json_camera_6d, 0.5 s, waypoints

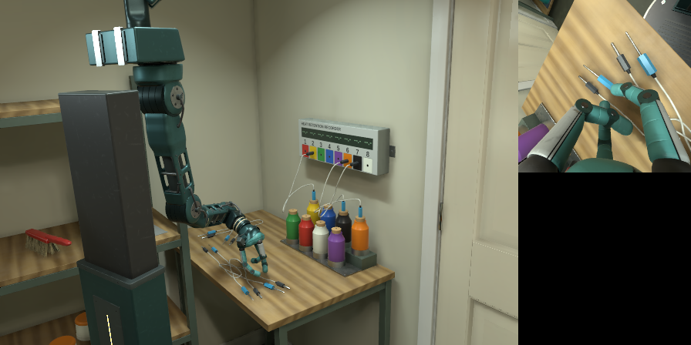R 13 333 1494, 38 92 -10, -61 34 71, 29, tips 0 29 106, 17 10 153, -17 10 153. Base. Camera 755, -5 -97 -25
{"arm": {"position": [0.013, 0.333, 1.494], "rotation": [-0.690, 0.211, -0.692, -0.613, 0.337, 0.714], "gripper": 0.029, "thumb": [0.000, 0.029, 0.106], "index": [0.017, 0.010, 0.153], "middle": [-0.017, 0.010, 0.153]}, "base": [0.000, 0.000, 0.000]}

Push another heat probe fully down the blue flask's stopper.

{"arm": {"position": [0.029, 0.370, 1.492], "rotation": [-0.684, 0.213, -0.698, -0.618, 0.339, 0.709], "gripper": 0.029, "thumb": [0.000, 0.029, 0.107], "index": [0.017, 0.010, 0.153], "middle": [-0.017, 0.010, 0.153]}, "base": [0.000, 0.000, 0.000]}
